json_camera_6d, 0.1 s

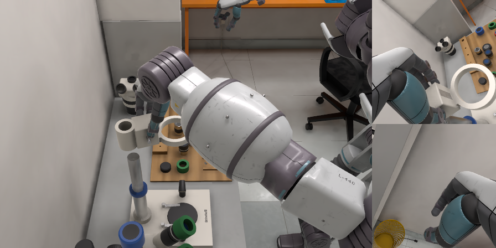R 166 -436 1635, -18 68 71, -97 -24 -1, 15, tips 22 33 154, 23 83 155, 9 55 93. L -94 -7 912, -20 74 65, 29 68 -68, 46, tips 22 -24 153, 34 -90 154, 9 -90 155. Base. Camera 1893, 0 -71 -70
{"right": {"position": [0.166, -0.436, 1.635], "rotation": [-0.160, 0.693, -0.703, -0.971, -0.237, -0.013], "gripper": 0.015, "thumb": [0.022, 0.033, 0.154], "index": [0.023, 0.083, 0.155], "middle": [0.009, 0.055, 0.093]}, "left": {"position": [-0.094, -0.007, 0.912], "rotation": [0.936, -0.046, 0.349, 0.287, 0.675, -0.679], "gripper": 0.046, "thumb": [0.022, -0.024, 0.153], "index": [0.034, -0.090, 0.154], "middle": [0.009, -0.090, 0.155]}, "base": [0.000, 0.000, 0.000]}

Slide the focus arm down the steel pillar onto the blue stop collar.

{"right": {"position": [0.166, -0.435, 1.636], "rotation": [-0.160, 0.694, -0.702, -0.972, -0.236, -0.012], "gripper": 0.015, "thumb": [0.021, 0.033, 0.154], "index": [0.023, 0.083, 0.155], "middle": [0.009, 0.055, 0.093]}, "left": {"position": [-0.082, 0.011, 0.907], "rotation": [0.942, -0.043, 0.333, 0.273, 0.675, -0.686], "gripper": 0.031, "thumb": [0.025, -0.059, 0.144], "index": [0.032, -0.072, 0.150], "middle": [0.008, -0.073, 0.149]}, "base": [0.000, 0.000, 0.000]}
